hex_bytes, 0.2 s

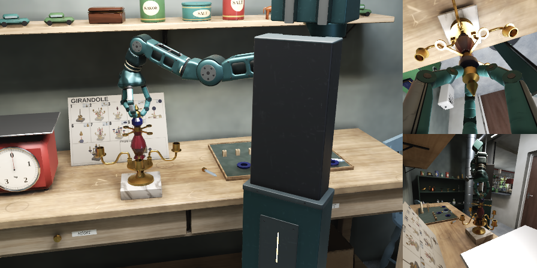R -237 456 1496, 10 97 -20, 80 -20 -56, 24, tips 0 -20 152, 19 11 152, -16 9 152. Base. Camera 761, 0 34 94, 100 1 0

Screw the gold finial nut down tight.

80280780189A6EED32F2980081C7F87E07F37F081F7ED7EC800800800
